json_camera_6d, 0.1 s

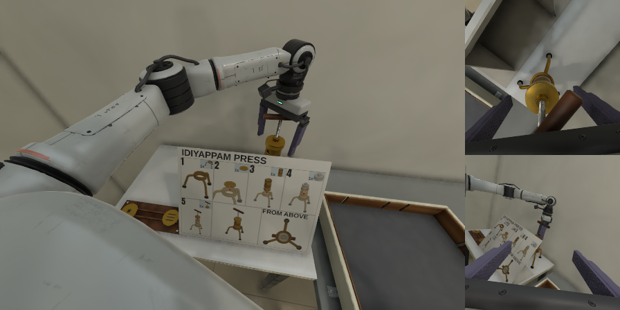R 399 138 119, -50 -49 71, 84 -49 25, 128. L 150 -49 547, 0 71 70, -62 -55 55, 128. Base. Head 30 45. Camera 1360, 0 -71 -70
{"right": {"position": [0.399, 0.138, 0.119], "rotation": [-0.226, -0.719, -0.657, 0.836, -0.489, 0.247], "gripper": 0.128}, "left": {"position": [0.150, -0.049, 0.547], "rotation": [-0.784, 0.435, -0.443, -0.621, -0.554, 0.554], "gripper": 0.128}, "base": [0.000, 0.000, 0.000], "head": [0.518, 0.779]}

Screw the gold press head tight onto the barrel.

{"right": {"position": [0.399, 0.138, 0.119], "rotation": [-0.226, -0.719, -0.657, 0.836, -0.489, 0.247], "gripper": 0.128}, "left": {"position": [0.150, -0.049, 0.547], "rotation": [-0.424, 0.639, -0.642, -0.906, -0.296, 0.303], "gripper": 0.128}, "base": [0.000, 0.000, 0.000], "head": [0.517, 0.779]}
